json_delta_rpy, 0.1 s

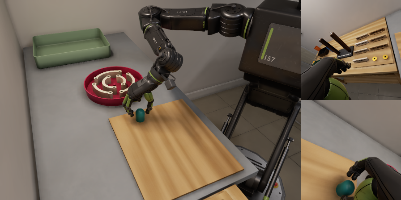R 416 -373 50, 0 1 -100, 68 -74 0, 43, tips 15 18 125, 24 76 125, 6 75 125, -10 40 66, -22 39 59. L 401 148 280, 0 1 -100, -100 0 0, 96, tips 15 12 123, 21 -106 124, 4 -106 125, -13 -107 122, -28 -104 102. Base. Camera 935 17 610, -66 -44 -62, -57 82 2

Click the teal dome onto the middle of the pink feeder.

{"right": {"position": {"x": -0.3, "y": 0.4, "z": -0.9}, "grip": 0.36, "thumb": {"thumb_x": -0.2, "thumb_y": 1.5, "thumb_z": 0.0}, "index": {"index_x": 0.0, "index_y": -2.5, "index_z": 0.0}, "middle": {"middle_x": 0.0, "middle_y": -2.4, "middle_z": 0.0}}}
